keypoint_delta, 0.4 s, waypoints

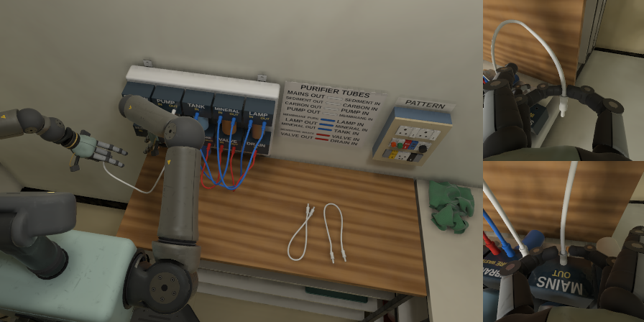R -243 1111 817, 20 97 15, -98 19 9, 14, tips 0 -17 129, 23 100 132, 0 15 130, -23 102 129. L -475 1108 753, 45 88 12, -88 42 22, 2, tips 0 12 129, 23 -77 145, 0 -7 130, -23 -78 145. Base. Camera 1329, 1 83 56, 100 -2 0

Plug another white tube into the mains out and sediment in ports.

R462418386467509501457498503t500498500i500503497m500502500r500500500 L500500500503497498495501500t500489494i500500500m500517489r500500500 B500500500
